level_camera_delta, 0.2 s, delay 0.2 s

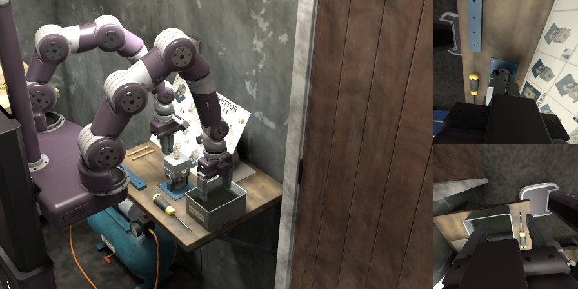R -1 1075 1381, 1 100 0, -77 1 -64, 82. L -166 1122 1666, 1 100 0, 78 -1 63, 8. Base. Camera 1255, 0 55 83, 100 0 0

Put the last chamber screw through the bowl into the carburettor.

R500500500 L501506498500500500499 B500500500
